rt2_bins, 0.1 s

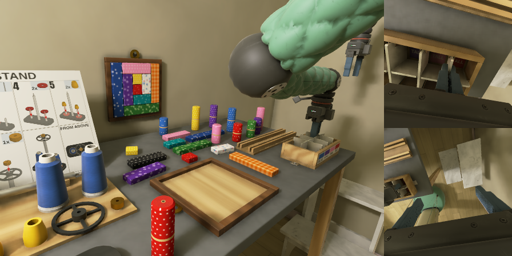R 545 -456 288, 0 0 -100, 0 -100 0, 110. L 542 -188 56, 0 0 -100, 2 -100 0, 3. Base. Camera 232 692 317, 72 -63 -29, -65 -76 5

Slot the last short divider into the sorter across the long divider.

0 128 128 128 128 128 128 0 128 128 127 128 128 128 254 128 128 128
